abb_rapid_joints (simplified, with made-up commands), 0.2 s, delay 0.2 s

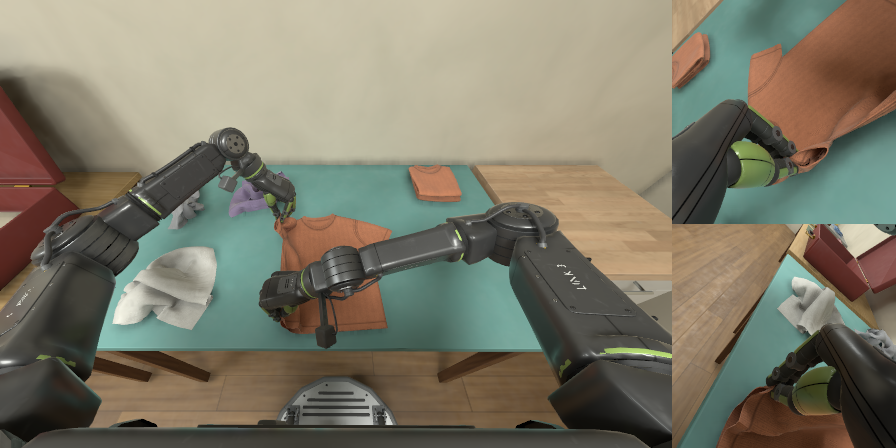R joints 76 18 -101 117 -126 38 -158, 289 127 863, 1 17 -98, 3 98 17, 0, tips 15 41 125, 25 49 125, 7 50 126, -10 43 56, -22 42 51. L joints 72 34 -65 74 94 -82 -52, 539 158 915, -2 14 -99, -4 99 15, 0, tips 15 -41 126, 25 -50 125, 6 -52 127, -10 -43 56, -22 -42 51. Torso joints 402. Base. Head 0 48. Camera 102 1 1369, 67 0 -74, 0 -100 0
T_ROB_R: MoveAbsJ [76.0,17.9,-101.2,117.2,-125.6,37.5,-157.6], v10, fine, tool0;
T_ROB_R: g_MoveTo 0.0;
T_ROB_R: Set_thumb [14.6,40.7,125.1];
T_ROB_R: Set_index [25.0,48.6,125.2];
T_ROB_R: Set_middle [6.6,50.5,126.0];
T_ROB_R: Set_ring [-10.0,42.8,55.9];
T_ROB_R: Set_little [-21.8,41.5,50.7];
T_ROB_L: MoveAbsJ [71.7,34.3,-64.6,74.1,94.0,-82.2,-51.9], v10, fine, tool0;
T_ROB_L: g_MoveTo 0.0;
T_ROB_L: Set_thumb [14.6,-41.0,125.7];
T_ROB_L: Set_index [24.8,-49.7,125.5];
T_ROB_L: Set_middle [6.2,-51.8,127.1];
T_ROB_L: Set_ring [-9.8,-43.0,55.9];
T_ROB_L: Set_little [-22.1,-41.8,50.8];
Set_torso [401.8];
Set_base [0.0,0.0,0.0];
Set_head [0.1,47.9];

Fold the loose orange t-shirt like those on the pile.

T_ROB_R: MoveAbsJ [76.9,21.2,-103.6,119.1,-128.3,32.4,-156.1], v80, fine, tool0;
T_ROB_R: Set_thumb [19.1,77.2,106.0];
T_ROB_R: Set_index [18.1,32.3,117.0];
T_ROB_R: Set_middle [4.0,32.6,115.1];
T_ROB_R: Set_ring [-10.1,43.0,55.8];
T_ROB_R: Set_little [-21.4,41.5,50.7];
T_ROB_L: MoveAbsJ [72.7,31.5,-66.0,73.5,92.3,-82.4,-49.8], v80, fine, tool0;
T_ROB_L: Set_thumb [19.5,-80.5,106.0];
T_ROB_L: Set_index [18.5,-32.5,117.0];
T_ROB_L: Set_middle [4.2,-31.3,114.9];
T_ROB_L: Set_ring [-9.9,-43.2,55.7];
T_ROB_L: Set_little [-21.5,-41.0,51.3];
Set_torso [400.8];
Set_base [0.1,0.0,0.0];
Set_head [0.3,47.9];
